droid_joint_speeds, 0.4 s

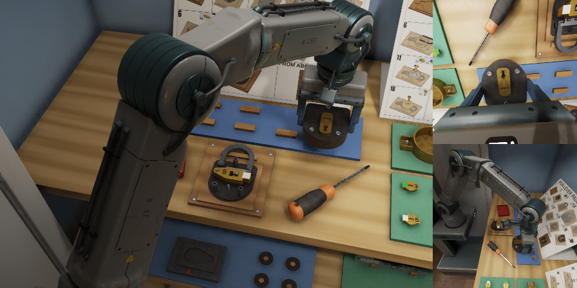R joints 18 33 -17 79 10 70 -35, 561 -273 922, -1 1 -100, 0 100 1, 88. Torso joints 384. Camera -93 -257 1584, 63 21 -75, 25 -97 -6

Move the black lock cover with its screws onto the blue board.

[-0.01, 0.15, -0.06, 0.00, 0.09, -0.13, -0.06, 0.29, -0.002]
